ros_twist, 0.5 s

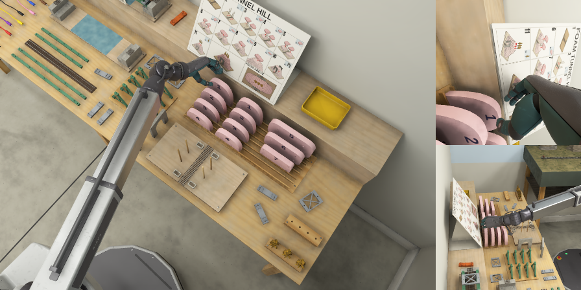R 943 211 140, 29 -66 -70, 96 24 18, 37, tips 15 20 122, 21 72 123, 4 72 123, -12 73 120, -28 74 108. Base. Camera 381 -296 1386, 27 23 -93, 66 -76 0

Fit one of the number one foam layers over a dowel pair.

twist: {linear: {x: 0.007, y: 0.004, z: -0.010}, angular: {x: 0.02, y: 0.00, z: 0.00}}
gripper: {position: 0.034}
thumb: {thumb_x: 0.000, thumb_y: 0.005, thumb_z: 0.000}
index: {index_x: 0.000, index_y: 0.003, index_z: 0.001}
middle: {middle_x: 0.000, middle_y: 0.003, middle_z: 0.001}
ring: {ring_x: 0.000, ring_y: 0.000, ring_z: 0.000}
little: {little_x: 0.000, little_y: 0.000, little_z: 0.000}
cmd_vel: {linear: {x: 0.000, y: 0.000}, angular: {z: 0.000}}
